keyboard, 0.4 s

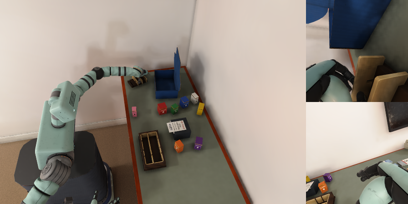R -198 916 273, 27 46 85, 95 0 -30, 81, tips 13 -10 103, 18 89 104, 3 90 105. L -93 1160 1322, -30 82 49, -85 0 -52, 6, tips 15 -26 90, 15 -53 92, 6 -37 62. Base. Camera 1956, 0 75 66, 100 0 0

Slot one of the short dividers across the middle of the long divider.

L> x4 thumb 0 -4 0 index 1 4 0
